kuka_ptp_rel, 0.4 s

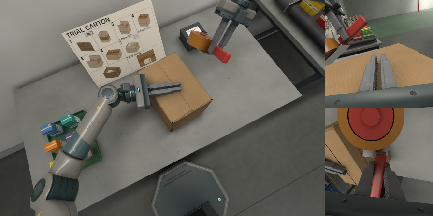R joints 97 50 -115 66 -42 86 29, 624 -372 252, -28 53 -80, -43 -81 -39, 22. L joints 55 17 -70 77 -43 53 -86, 564 -170 232, -29 -95 -12, -96 30 -1, 8. Torso joints 805. Base. Camera 349 -12 807, 28 -11 -95, -47 -88 -4

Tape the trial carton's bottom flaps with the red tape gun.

R: PTP_REL {A1 -2.48, A2 -6.28, A3 2.80, A4 -7.48, A5 13.22, A6 2.72, A7 9.86}
R: GRIP(0.5)
L: PTP_REL {A1 -0.13, A2 -0.07, A3 -0.01, A4 -0.17, A5 -0.02, A6 0.05, A7 -0.19}
L: GRIP(9.0)
SET_torso({t1 1.9})
